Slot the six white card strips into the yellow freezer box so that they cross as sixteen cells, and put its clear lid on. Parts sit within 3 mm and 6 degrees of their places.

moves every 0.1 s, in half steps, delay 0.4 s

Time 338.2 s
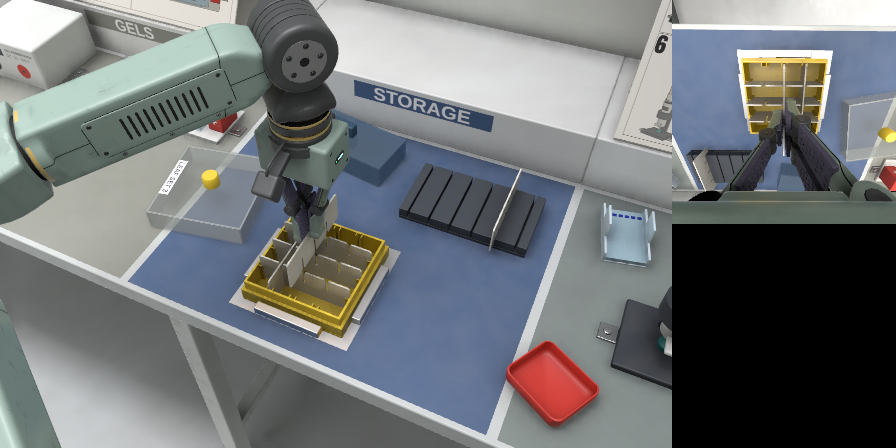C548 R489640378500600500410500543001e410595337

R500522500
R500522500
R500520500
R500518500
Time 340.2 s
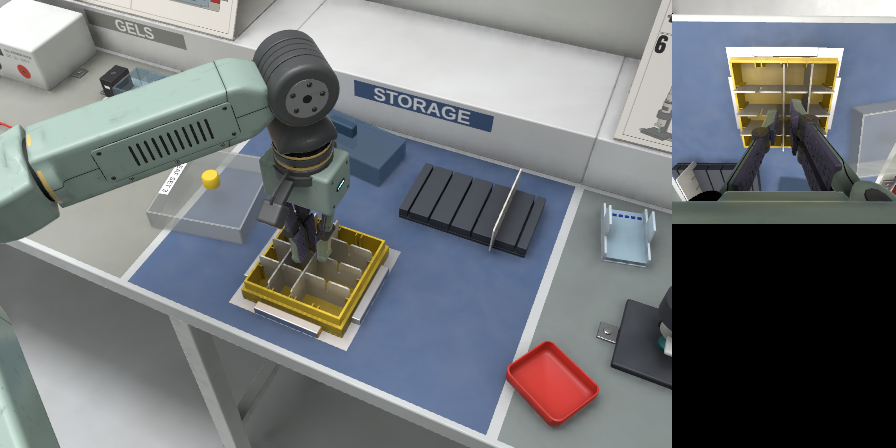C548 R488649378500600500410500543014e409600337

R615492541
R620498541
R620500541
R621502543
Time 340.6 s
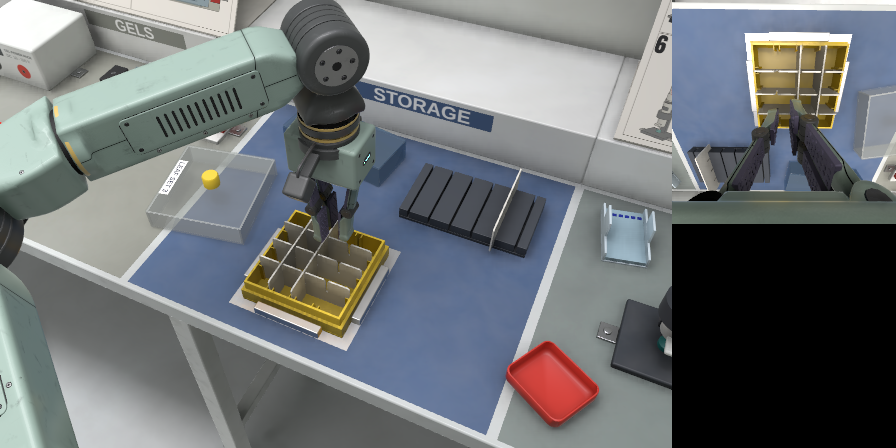C548 R498642381500600500410500543014e416596341

R621502543
R617502542
R605506538
R585514530
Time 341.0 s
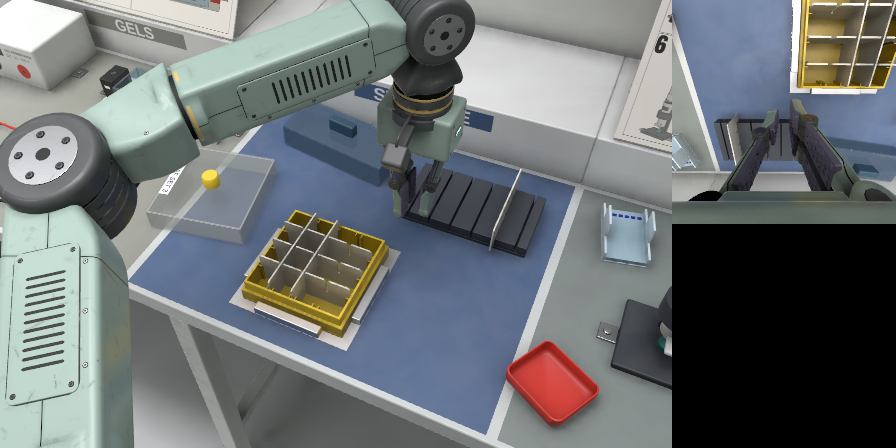C548 R527642391500600499410500543014e447594352

R554524521
R526534512
R506540505
R502536501
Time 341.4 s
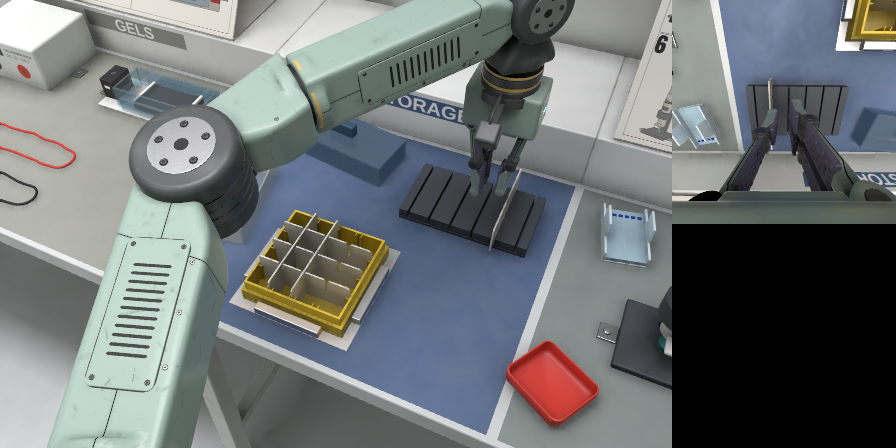C548 R547642398500600499410500543014e468595353

R500522500
R500510500
hold
hold
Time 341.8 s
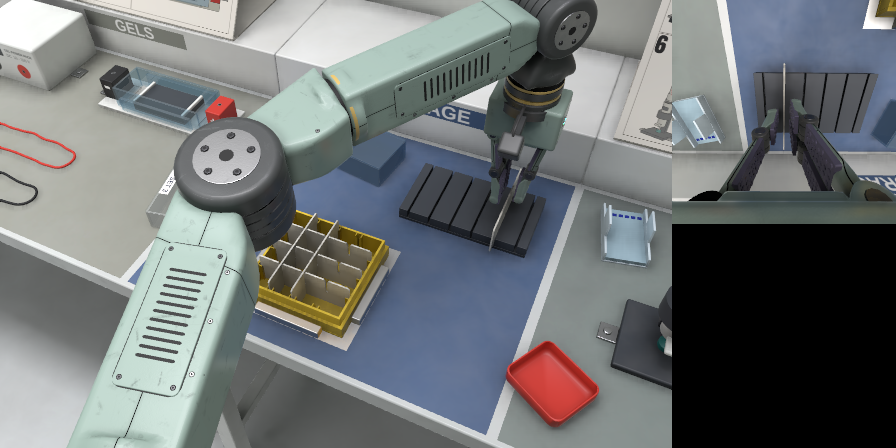C548 R552649400500600500410500543014e476598352

hold
hold
R500500500500500500486
hold
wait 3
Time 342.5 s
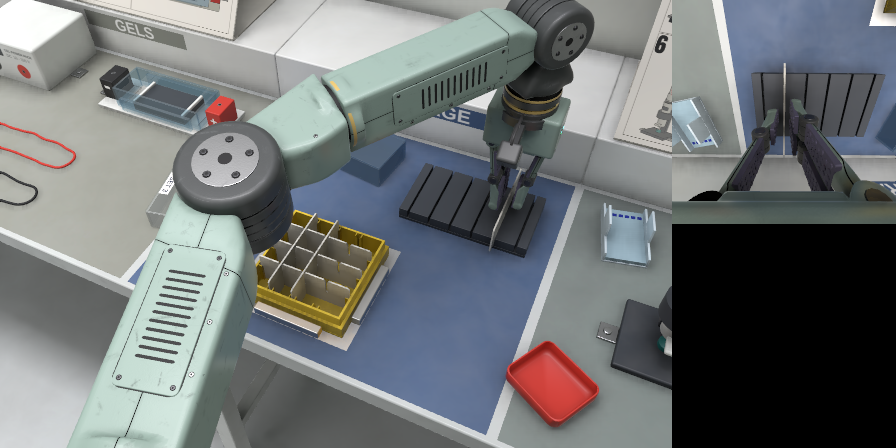C548 R552651400500600500410500543014e475600353

hold
hold
hold
R500494500
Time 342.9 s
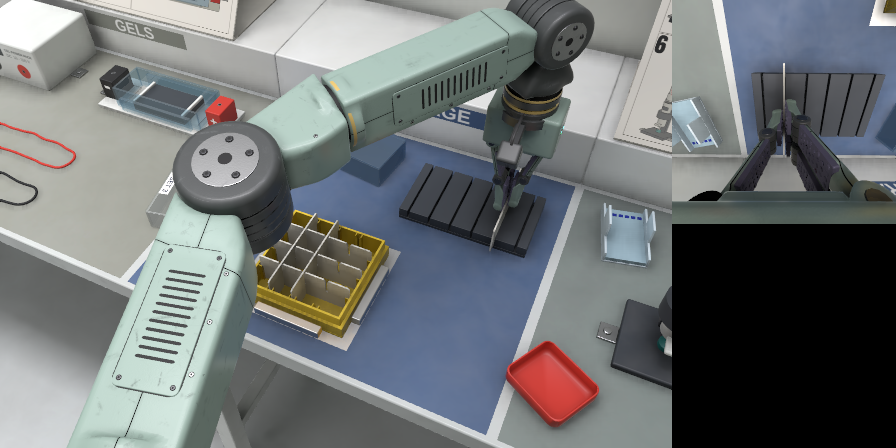C548 R552651400500600500410500543002e475600352

R500484500
R500462500
R500440500
R494430498
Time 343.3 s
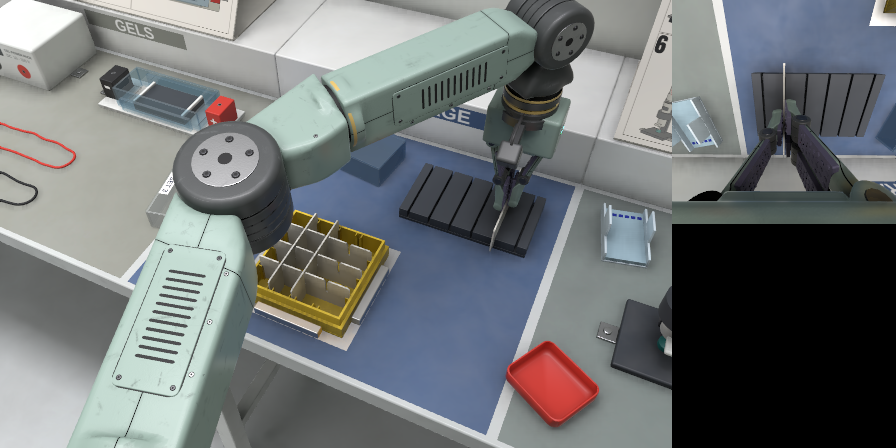C548 R552651400500600500410500543001e475600352

R485440491
R459456481
R430470469
R406482461
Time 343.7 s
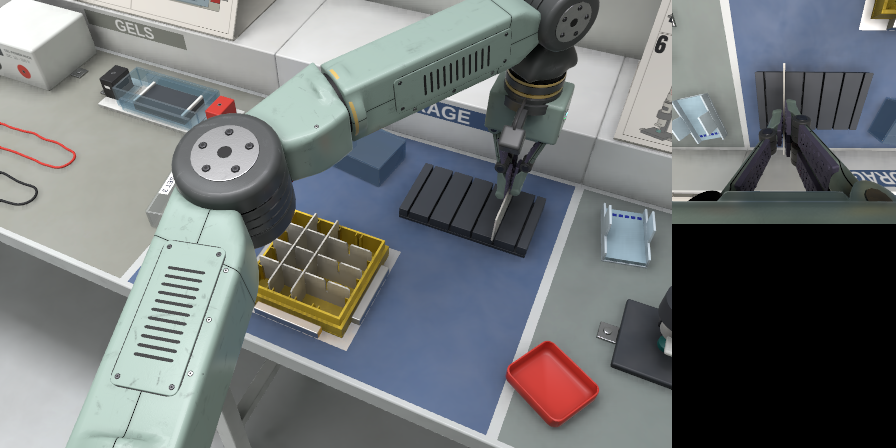C548 R552644400500600500410500543001e476596352

R396494455
R389500450
R391500449
R391502449
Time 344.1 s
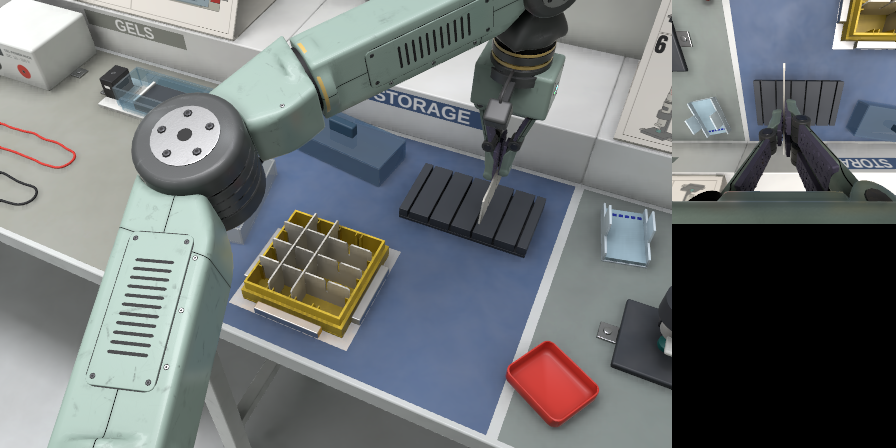C548 R544634396500600501410500543001e466591352

R391504449
R397510454
R409518460
R436524471
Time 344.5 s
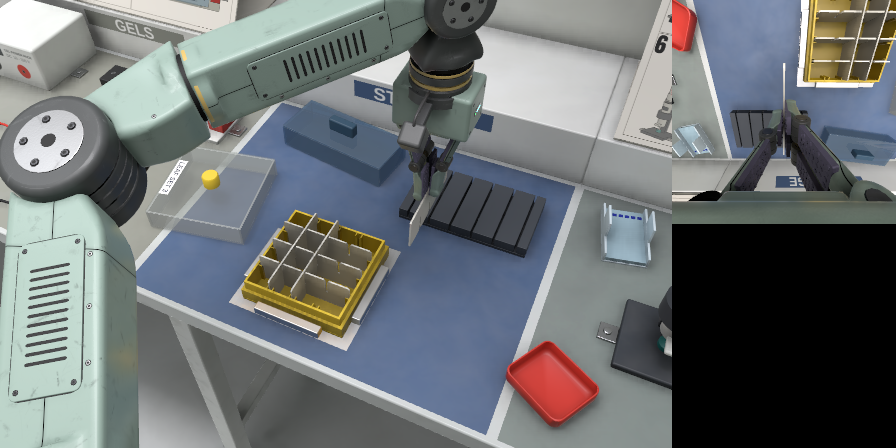C548 R521633386500600501410500543001e440590349

R467528484
R488524493
hold
hold
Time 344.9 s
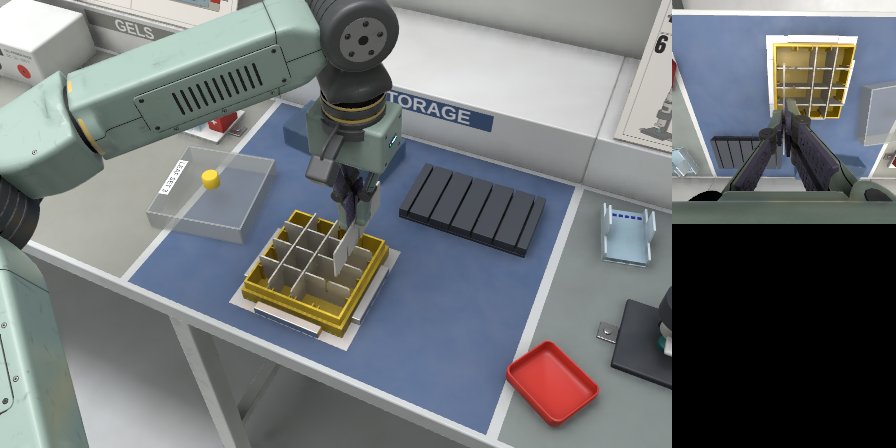C548 R498635376500600501410500543001e416593340

hold
hold
hold
R499502502
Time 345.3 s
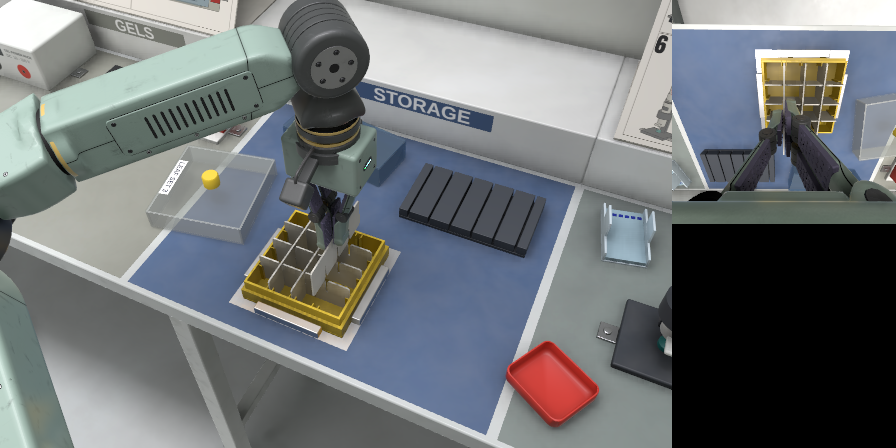C548 R496639374500600500410500543001e414594339

R499506502
R500510500
R500512500
R500514500
R500518500
R500520500
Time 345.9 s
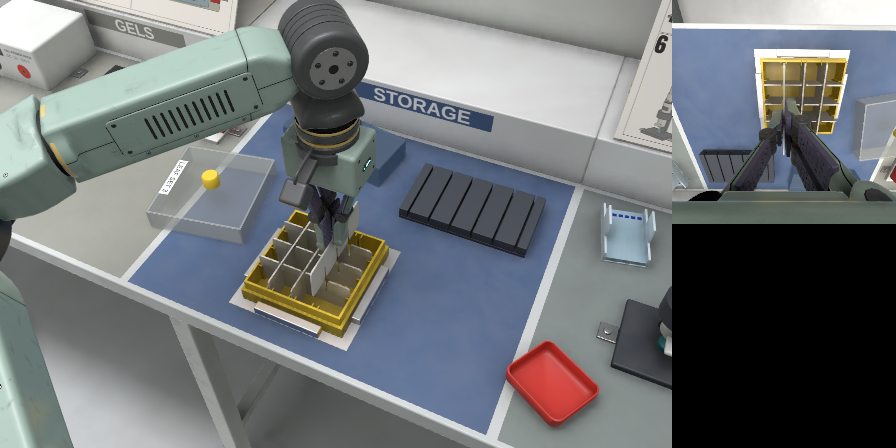C548 R495640375500600500410500543001e414594339

R500522500
R500522500
R500522500
R500520500
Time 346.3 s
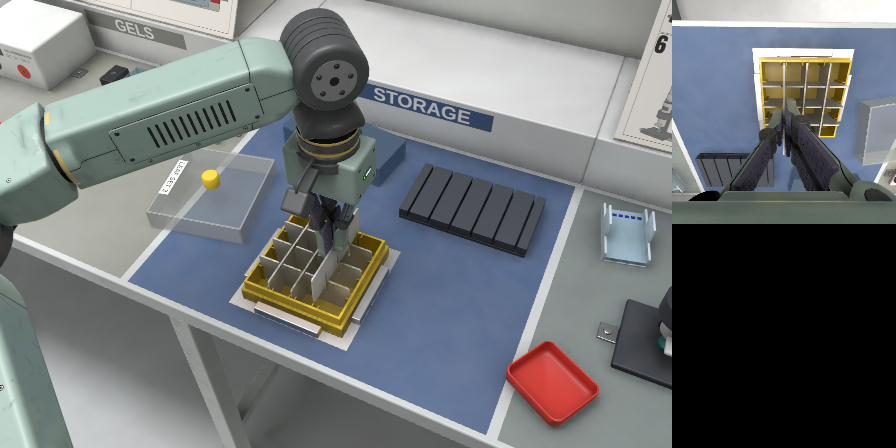C548 R496644375500600500410500543001e413596339

R500518500
R500512500
R500506500
R500502500
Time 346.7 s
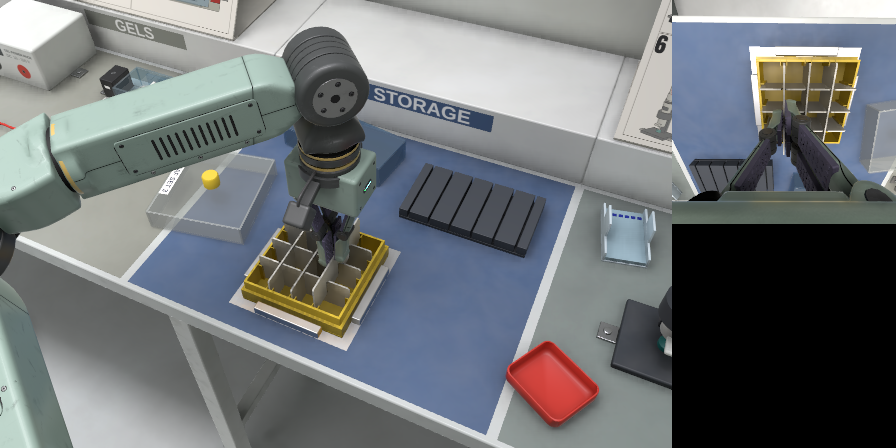C548 R496648375500600500410500543001e413598340

hold
hold
hold
R500500500500500500510
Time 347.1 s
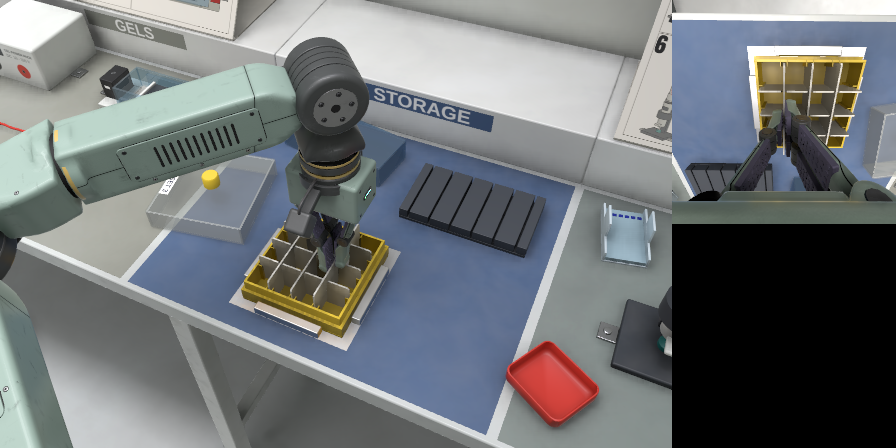C548 R496650375500600500410500543001e413600340

R500500500500500500508
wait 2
R500494500
R500482500
R498468503
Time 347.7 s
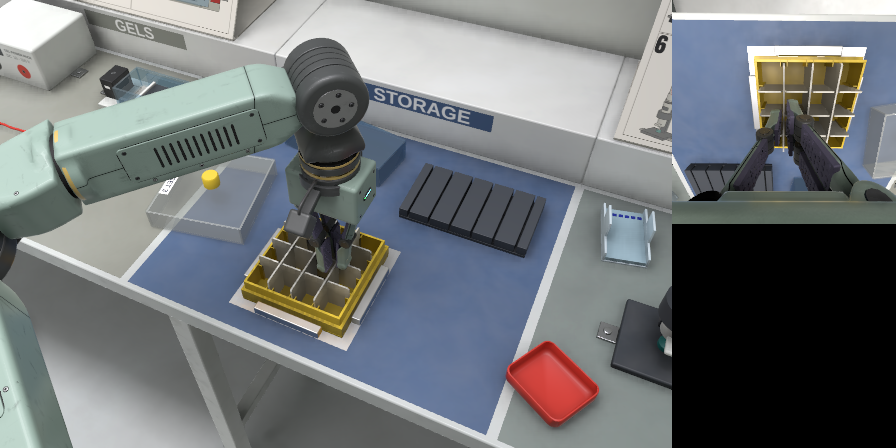C548 R496650375500600500410500543010e413600340

R491456508500496500500
R473458522500486500530
R449468544500474500500
R427480562500466500500
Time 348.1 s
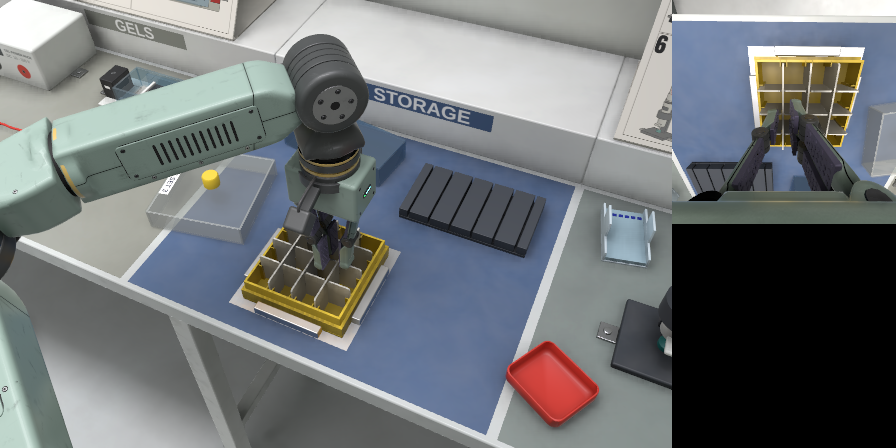C548 R495648375500600500410500543014e413599340

R414490575500464500500
R412498579500464500500
R409502579500462500500
R410502577502462501500
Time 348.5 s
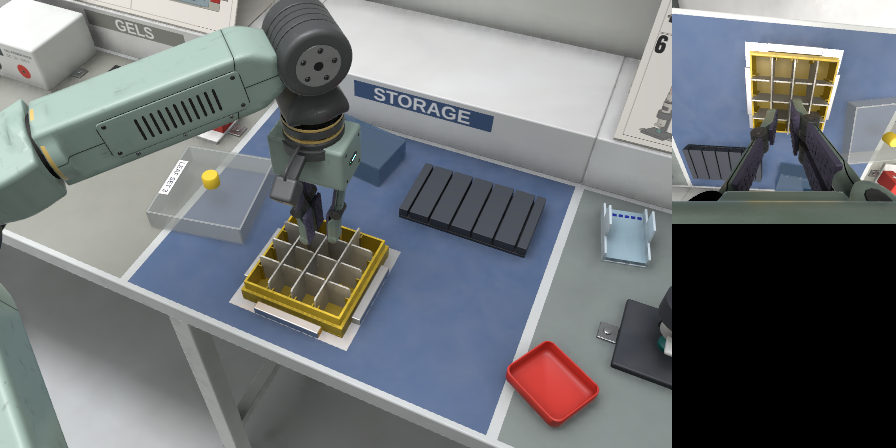C548 R490640379500600500406500534019e411595338

R409502579502464501500
R413508574502464501500
R426520564502464501500
R447528545502472501500
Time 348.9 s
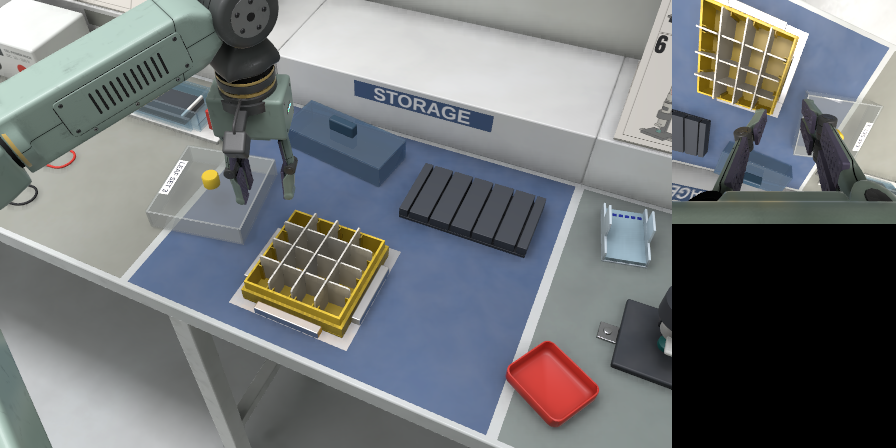C548 R469639398501600499400501504044e407595334

R473528525
R493522510
hold
R502504501
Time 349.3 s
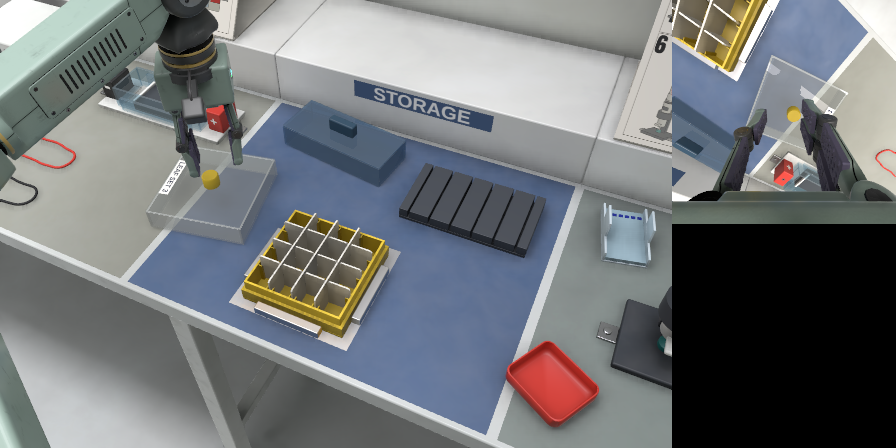C548 R452641412501600499402500478044e407597335

hold
R500500500
hold
hold
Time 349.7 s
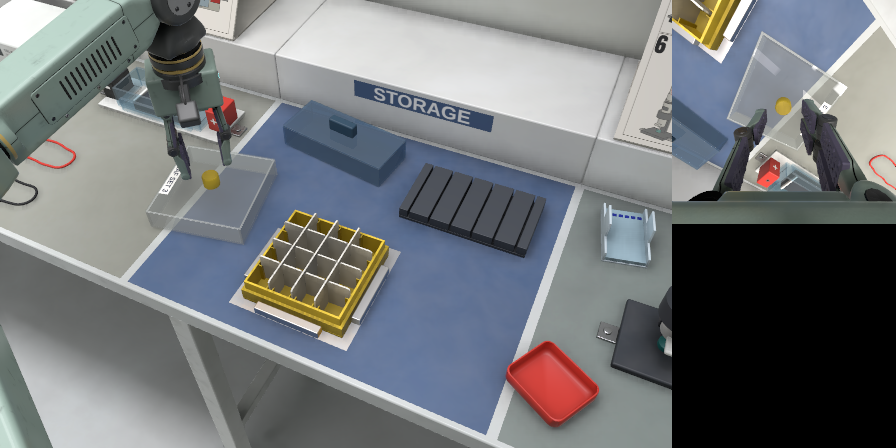C548 R450645414500600500403500475044e407598336

hold
R501508498
R502518497500500500489
R502528497
R502530497
R500528497
R498520499
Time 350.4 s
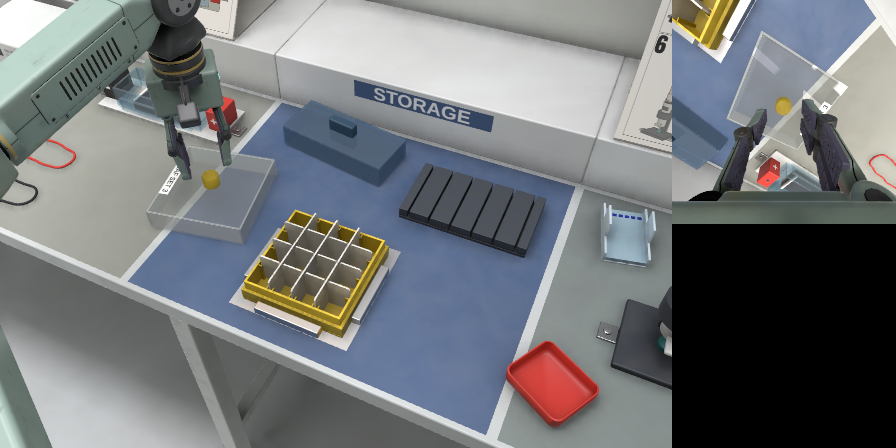C548 R450646414500600500403500475044e407599335

R500512500
hold
hold
R500500500500500500481
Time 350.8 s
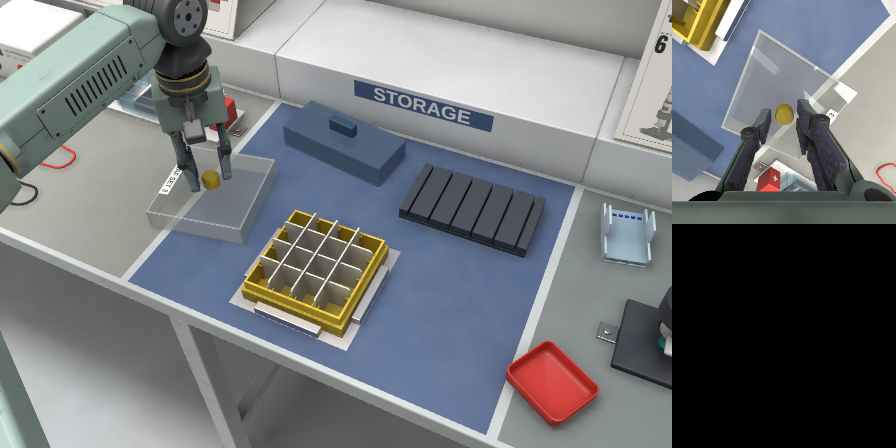C548 R450651413500600500403500475033e406601335

hold
hold
hold
hold
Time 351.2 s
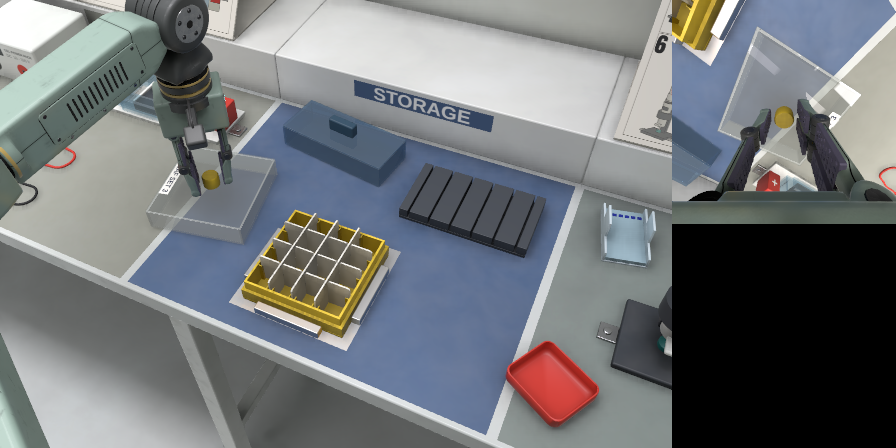C548 R450653413500600500403500475033e406602335

hold
hold
hold
R500486500
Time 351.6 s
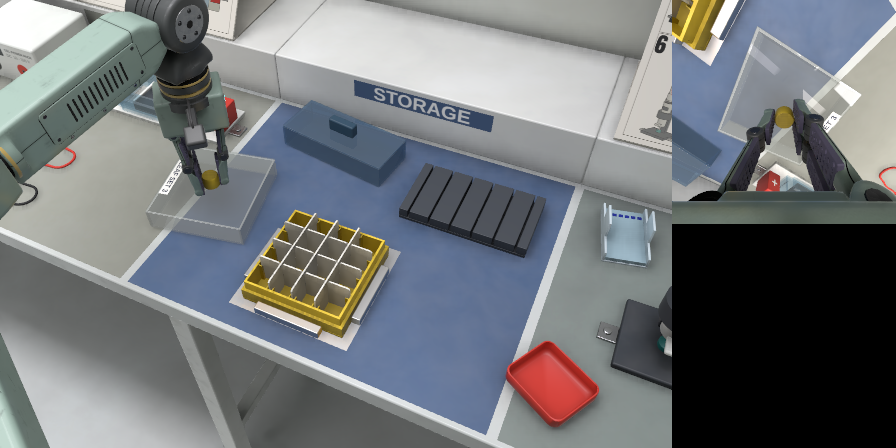C548 R450653413500600500403500475023e406602335

R501470498
R505442496
R509424492499498502500
R515432487499488502500
R519454482500472500500
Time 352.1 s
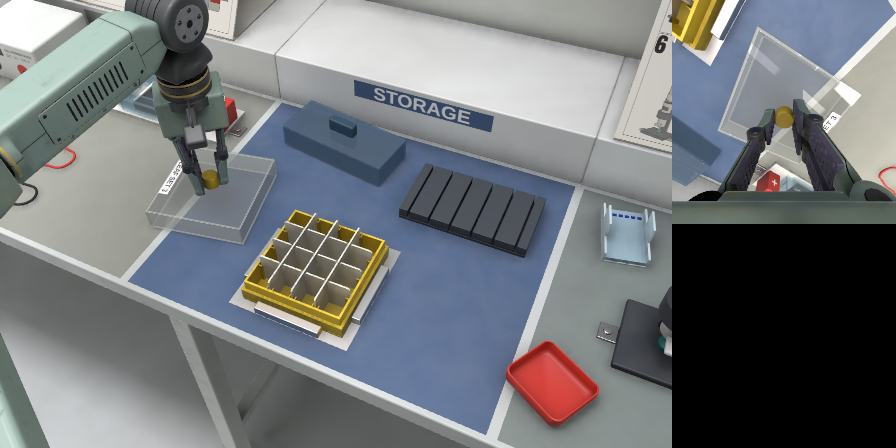C548 R450652413500600500403500475022e406601335

R523470480500450500500
R524476478500432500500
R525484477500424500500
R528488474500422500500
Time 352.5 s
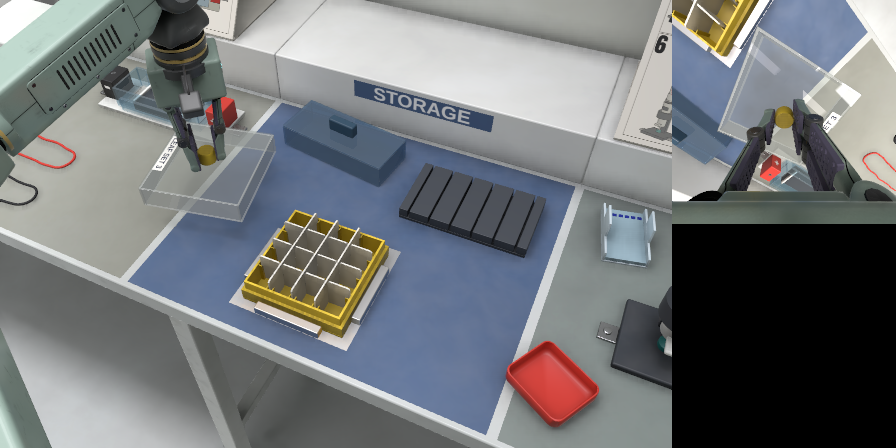C548 R452639412499600500404499472022e408594335

R529494472500422500500
R533496470498422499500
R534496468500422500500
R536498467500422500500
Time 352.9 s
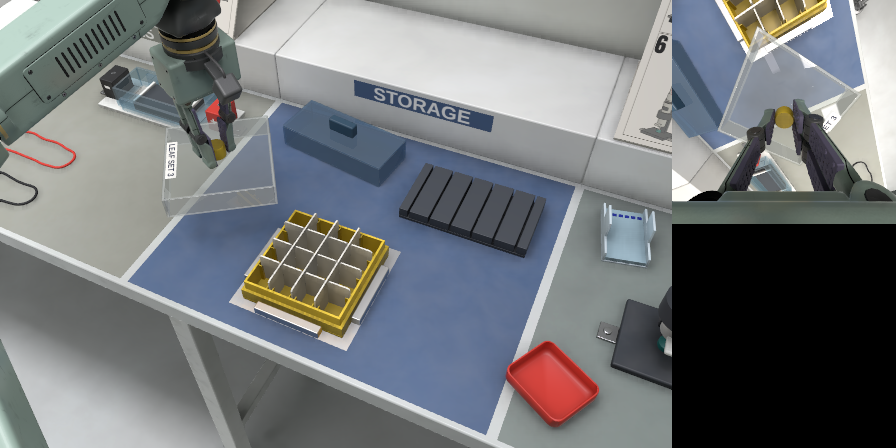C548 R457634407499600500426500433022e408590334

R536498467500422500500
R536500467500420497500
R536500467500420500500
R534500468500422500500
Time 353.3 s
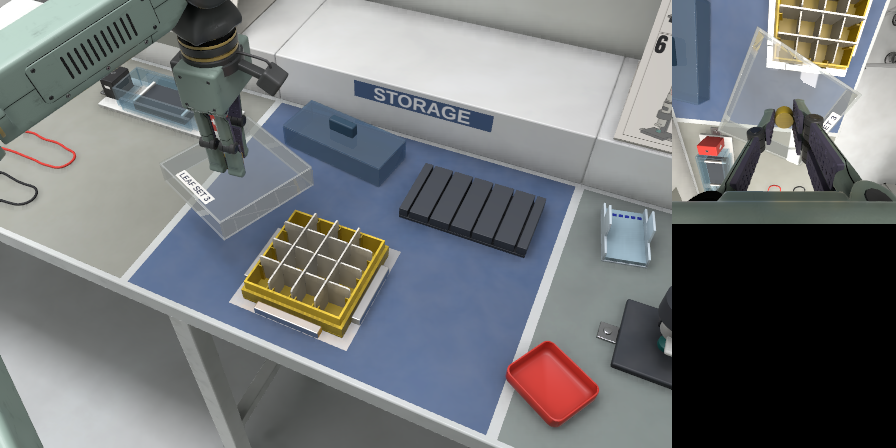C548 R464633401499600500474500404022e408586332

R537500465500422500500e504494501
R541500463500424500500e502506504
R542502462500424500500e505500504
R542502462500422500500e507506508
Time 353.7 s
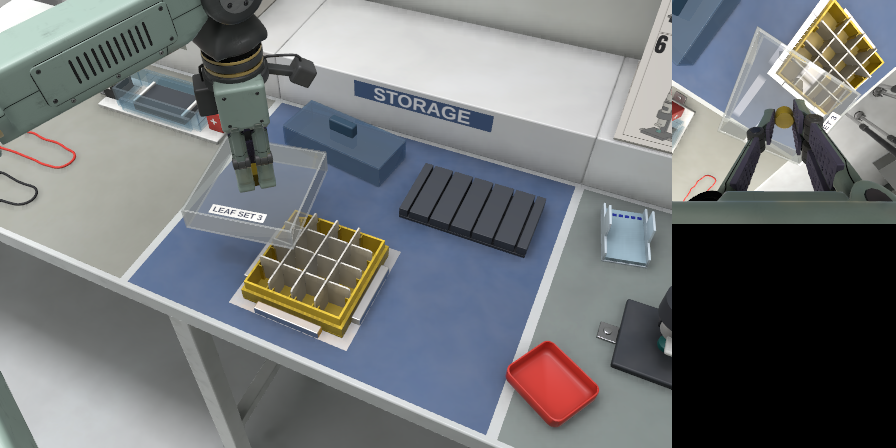C548 R472633394499600500530500405022e408582330

R536504467500422500500e505504506
R529510472498422499500e506496502
R525512477498424499500e502510507
R520514480500430500500e502512507
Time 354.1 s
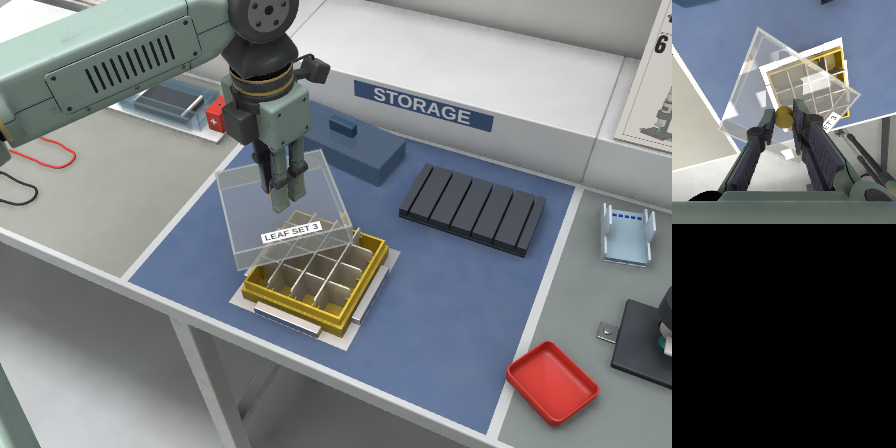C548 R480633386499600500576501436022e409580331

R514520488500456500500e501508506
R508524493
R502516497
hold
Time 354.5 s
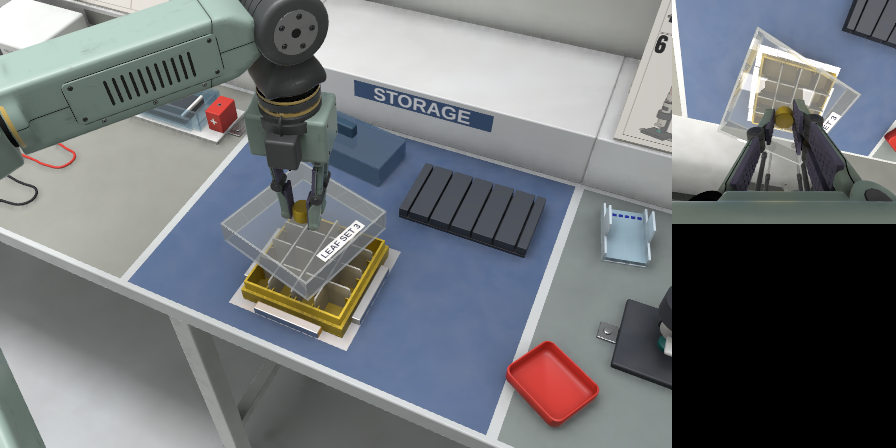C548 R487635380500600500599500487022e410581332

R500498500
hold
hold
hold
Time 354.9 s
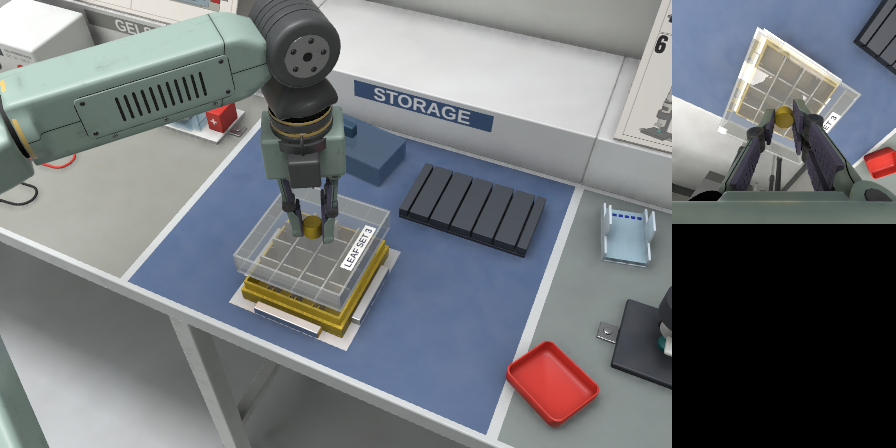C548 R489639378500600499600500506022e411583333

R500504500
R500510500
R500518500
R500520500
R500520500
R500518500
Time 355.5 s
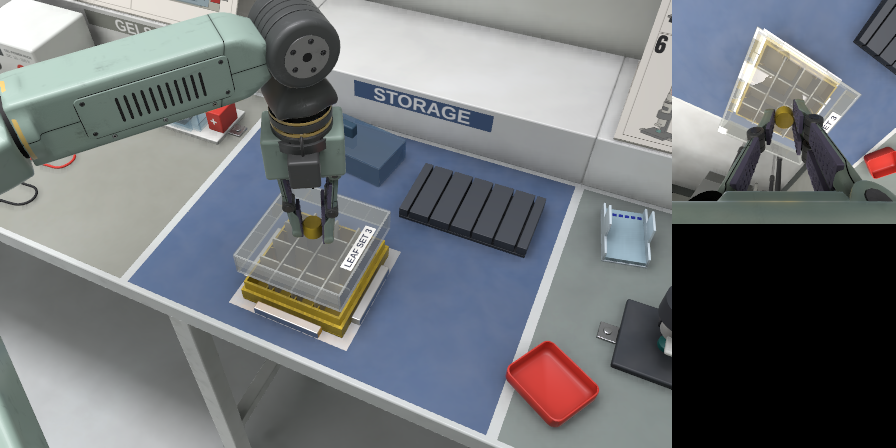C548 R489639378500600500600500506022e411583333

R500516500
R500514500
R500514500
R500514500
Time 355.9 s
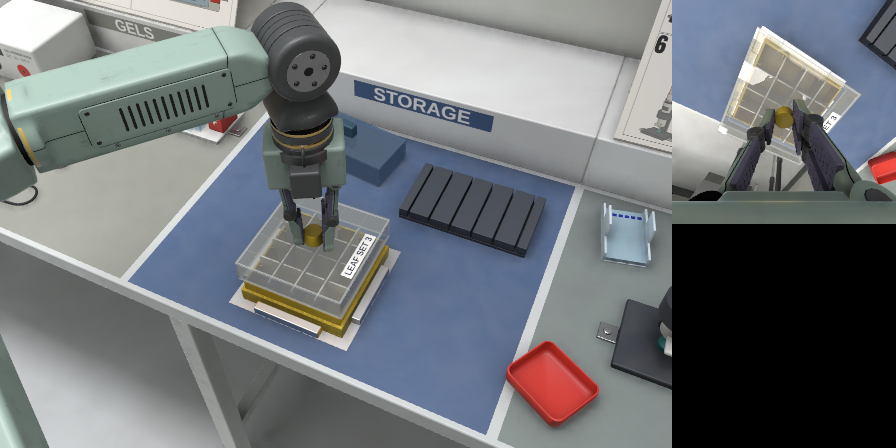C548 R489643378500600500600500506022e410585334

R500512500
R500508500
hold
hold
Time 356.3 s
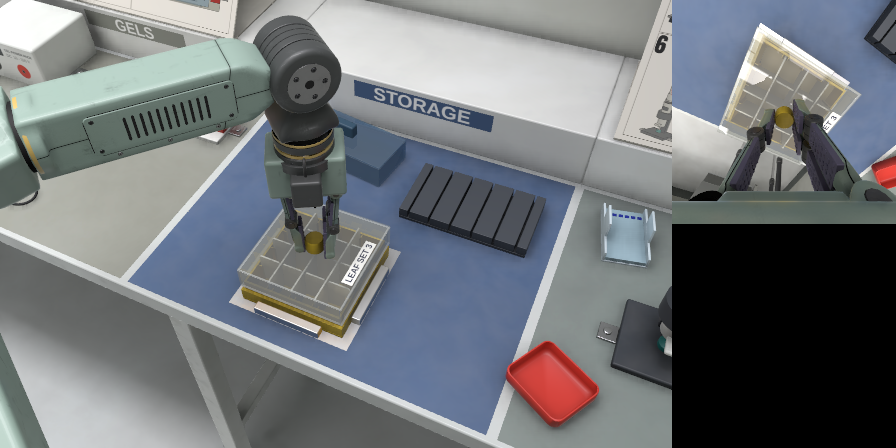C548 R489647378500600499600500506022e410586334

R500500500
hold
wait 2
R500500500500500500512
hold
